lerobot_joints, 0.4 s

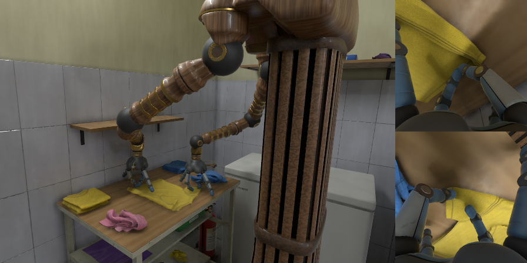R joints 61 54 -124 110 43 -78 -12, 471 -176 19, 0 0 -100, 19 98 0, 34, tips 0 -28 176, 136 0 166, 0 25 176, -134 0 168. L joints 14 59 -94 58 -117 69 134, 754 26 32, 4 0 -100, 10 100 0, 0, tips 0 7 179, 143 0 160, 0 -9 181, -143 0 161. Torso joints 526. Base. Camera -284 890 592, 57 -81 -17, -82 -58 3
{"right_j1.pos": 60.6, "right_j2.pos": 53.9, "right_j3.pos": -123.7, "right_j4.pos": 110.4, "right_j5.pos": 43.3, "right_j6.pos": -77.5, "right_j7.pos": -12.3, "right_grip.pos": 17, "right_thumb_x.pos": 0.0, "right_thumb_y.pos": -28.5, "right_thumb_z.pos": 176.5, "right_index_x.pos": 135.5, "right_index_y.pos": -0.1, "right_index_z.pos": 165.7, "right_middle_x.pos": -0.1, "right_middle_y.pos": 25.3, "right_middle_z.pos": 175.7, "right_ring_x.pos": -133.6, "right_ring_y.pos": -0.1, "right_ring_z.pos": 167.8, "left_j1.pos": 14.2, "left_j2.pos": 58.7, "left_j3.pos": -94.0, "left_j4.pos": 57.9, "left_j5.pos": -117.5, "left_j6.pos": 69.2, "left_j7.pos": 134.2, "left_grip.pos": 0, "left_thumb_x.pos": 0.0, "left_thumb_y.pos": 6.9, "left_thumb_z.pos": 179.4, "left_index_x.pos": 143.0, "left_index_y.pos": -0.1, "left_index_z.pos": 160.4, "left_middle_x.pos": 0.0, "left_middle_y.pos": -9.3, "left_middle_z.pos": 180.5, "left_ring_x.pos": -142.7, "left_ring_y.pos": -0.1, "left_ring_z.pos": 160.6, "t1.pos": 526.5, "forward.pos": 0.0, "left.pos": 0.0, "turn_left.pos": 0.0}

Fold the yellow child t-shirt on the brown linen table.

{"right_j1.pos": 60.6, "right_j2.pos": 53.9, "right_j3.pos": -123.7, "right_j4.pos": 110.4, "right_j5.pos": 43.3, "right_j6.pos": -77.5, "right_j7.pos": -12.3, "right_grip.pos": 24, "right_thumb_x.pos": 0.0, "right_thumb_y.pos": -34.0, "right_thumb_z.pos": 179.2, "right_index_x.pos": 145.6, "right_index_y.pos": -0.1, "right_index_z.pos": 157.1, "right_middle_x.pos": -0.1, "right_middle_y.pos": 33.7, "right_middle_z.pos": 179.1, "right_ring_x.pos": -146.2, "right_ring_y.pos": -0.1, "right_ring_z.pos": 157.4, "left_j1.pos": 14.3, "left_j2.pos": 58.7, "left_j3.pos": -94.0, "left_j4.pos": 57.9, "left_j5.pos": -117.5, "left_j6.pos": 69.2, "left_j7.pos": 134.2, "left_grip.pos": 0, "left_thumb_x.pos": 0.0, "left_thumb_y.pos": 4.9, "left_thumb_z.pos": 177.4, "left_index_x.pos": 143.1, "left_index_y.pos": 0.0, "left_index_z.pos": 159.8, "left_middle_x.pos": 0.0, "left_middle_y.pos": -3.3, "left_middle_z.pos": 177.5, "left_ring_x.pos": -143.6, "left_ring_y.pos": -0.1, "left_ring_z.pos": 159.6, "t1.pos": 526.5, "forward.pos": 0.2, "left.pos": 0.0, "turn_left.pos": 0.0}
